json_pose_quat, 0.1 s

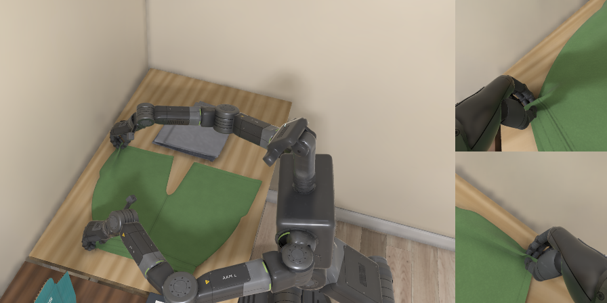R 738 -335 14, 1 0 -100, 99 -15 1, 2, tips 17 43 121, 21 59 124, 4 61 124, -12 59 122, -28 61 109. L 689 106 15, 1 0 -100, -99 15 -1, 2, tips 16 -44 120, 21 -60 124, 4 -62 124, -12 -61 122, -28 -63 109. Base. Camera 277 925 1424, 2 -68 -73, -99 -12 9
{"right": {"position": [0.738, -0.335, 0.014], "rotation": [0.002, 0.758, 0.652, 0.004], "gripper": 0.002, "thumb": [0.017, 0.043, 0.121], "index": [0.021, 0.059, 0.124], "middle": [0.004, 0.061, 0.124], "ring": [-0.012, 0.059, 0.122], "little": [-0.028, 0.061, 0.109]}, "left": {"position": [0.689, 0.106, 0.015], "rotation": [0.004, -0.652, 0.758, -0.004], "gripper": 0.002, "thumb": [0.016, -0.044, 0.120], "index": [0.021, -0.060, 0.124], "middle": [0.004, -0.062, 0.124], "ring": [-0.012, -0.061, 0.122], "little": [-0.028, -0.063, 0.109]}, "base": [0.000, 0.000, 0.000]}

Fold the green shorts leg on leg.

{"right": {"position": [0.735, -0.336, 0.010], "rotation": [-0.001, 0.759, 0.651, 0.000], "gripper": 0.000, "thumb": [0.020, 0.068, 0.107], "index": [0.020, 0.042, 0.118], "middle": [0.004, 0.052, 0.121], "ring": [-0.012, 0.058, 0.122], "little": [-0.028, 0.060, 0.109]}, "left": {"position": [0.686, 0.108, 0.011], "rotation": [0.002, -0.652, 0.758, 0.001], "gripper": 0.000, "thumb": [0.020, -0.071, 0.106], "index": [0.020, -0.042, 0.117], "middle": [0.004, -0.053, 0.121], "ring": [-0.012, -0.059, 0.122], "little": [-0.028, -0.061, 0.109]}}
